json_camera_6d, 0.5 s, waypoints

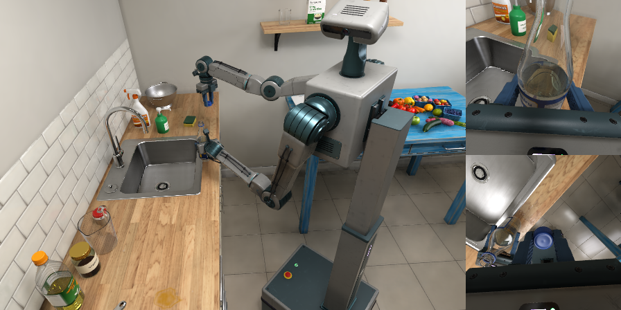R -128 -278 1598, 5 80 60, 65 -48 59, 30. L -158 -64 1590, -37 -21 91, 91 -28 31, 65. Camera 1008, -5 -80 -59
{"right": {"position": [-0.128, -0.278, 1.598], "rotation": [-0.758, -0.358, 0.545, 0.650, -0.478, 0.591], "gripper": 0.030}, "left": {"position": [-0.158, -0.064, 1.590], "rotation": [-0.187, -0.937, -0.295, 0.911, -0.278, 0.306], "gripper": 0.065}}

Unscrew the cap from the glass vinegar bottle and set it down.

{"right": {"position": [-0.120, -0.251, 1.638], "rotation": [-0.361, -0.480, 0.800, 0.932, -0.159, 0.326], "gripper": 0.000}, "left": {"position": [-0.208, 0.059, 1.426], "rotation": [-0.333, -0.854, -0.399, 0.547, -0.520, 0.656], "gripper": 0.055}}
